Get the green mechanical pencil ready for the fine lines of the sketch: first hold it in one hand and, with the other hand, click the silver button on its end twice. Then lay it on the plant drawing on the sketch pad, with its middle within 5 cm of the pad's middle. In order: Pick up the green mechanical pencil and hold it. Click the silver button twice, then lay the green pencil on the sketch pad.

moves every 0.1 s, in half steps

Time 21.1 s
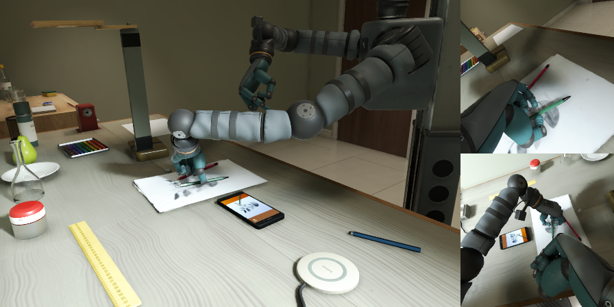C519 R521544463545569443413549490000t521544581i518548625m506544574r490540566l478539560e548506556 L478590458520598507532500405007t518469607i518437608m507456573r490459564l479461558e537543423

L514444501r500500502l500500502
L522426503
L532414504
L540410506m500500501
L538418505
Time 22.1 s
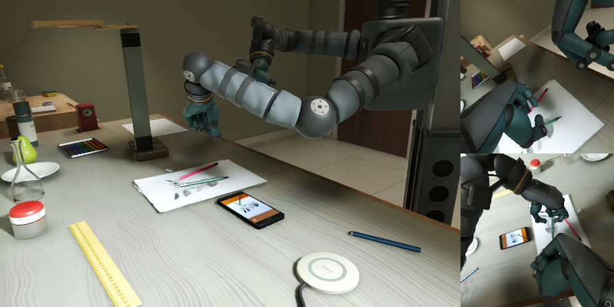C519 R521544463545569443413549490000t521544581i518548625m506544574r490540566l478539560e548506556 L487562459520598507532500405007t518469607i518437608m507457574r490459566l478461560e540540413

hold
hold
L501500502
hold
hold
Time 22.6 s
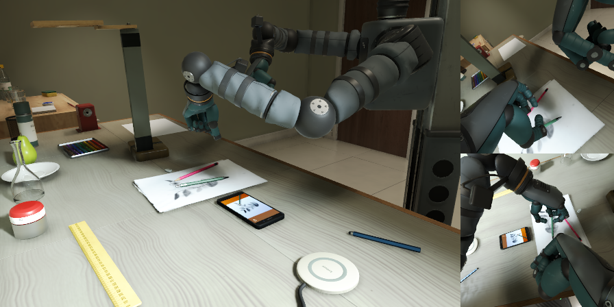C519 R521544463545569443413549490000t521544581i518548625m506544574r490540566l478539560e548506556 L487562460520598507532500405007t518469607i518437608m507457574r490459566l478461560e540539413

hold
hold
hold
hold
hold
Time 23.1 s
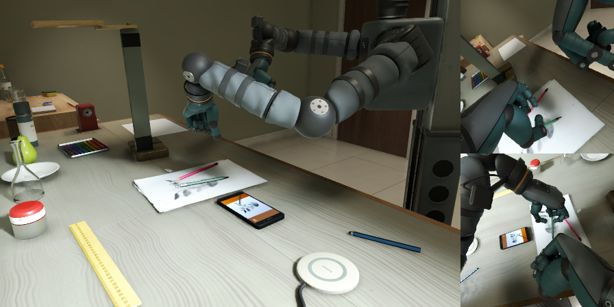C519 R521544463545569443413549490000t521544581i518548625m506544574r490540566l478539560e548506556 L487562460520598507532500405007t518469607i518437608m507457574r490459566l478461560e540540413

hold
hold
hold
hold
hold
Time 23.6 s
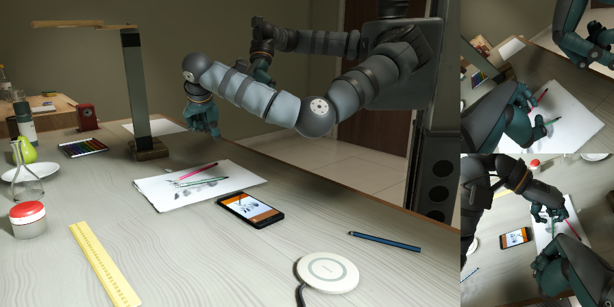C519 R521544463545569443413549490000t521544581i518548625m506544574r490540566l478539560e548506556 L487562460520598507532500405007t518469607i518437608m507457574r490459566l478461560e540540413

hold
hold
hold
hold
hold
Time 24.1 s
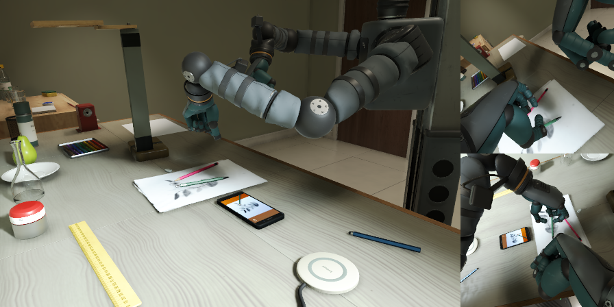C519 R521544463545569443413549490000t521544581i518548625m506544574r490540566l478539560e548506556 L487562460520598507532500405007t518469607i518437608m507457574r490459566l478461560e540540413

done
